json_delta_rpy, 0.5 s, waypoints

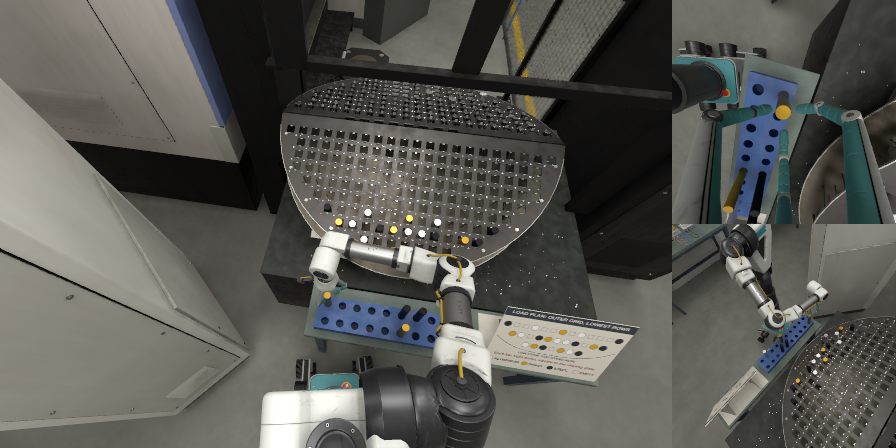R 394 14 183, 0 0 -100, 89 -45 0, 43, tips 0 -28 200, 24 14 199, -24 14 199. Base. Camera 42 -8 1362, 48 -2 -88, -4 -100 0

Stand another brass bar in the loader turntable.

{"arm": {"position": {"x": 0.8, "y": 0.2, "z": -22.5}, "grip": 0.19, "thumb": {"thumb_x": 0.0, "thumb_y": 6.0, "thumb_z": 0.0}, "index": {"index_x": -4.0, "index_y": -2.0, "index_z": 0.0}, "middle": {"middle_x": 4.0, "middle_y": -2.0, "middle_z": 0.0}}, "base": {"forward": 0.0, "left": 0.1, "turn_left": 0.0}}
